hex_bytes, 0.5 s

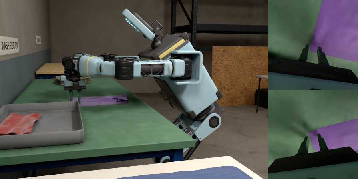R -403 315 1642, 0 100 0, 97 0 26, 30. L -323 314 1425, 0 100 1, 92 -1 39, 29. Base. Camera 339, 0 17 99, 100 -1 0

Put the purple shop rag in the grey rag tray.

809803857800800800B907FE7FE84F800800800BB6800800800
